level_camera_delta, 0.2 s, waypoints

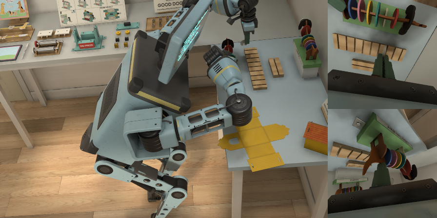R 181 1161 1406, 42 71 57, -80 0 60, 0. L 270 1123 1520, 1 100 0, 0 0 100, 3. Base. Camera 1268, -9 71 70, 99 12 0

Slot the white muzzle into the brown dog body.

R500502501500499500500 L465476530499500501497 B500500500
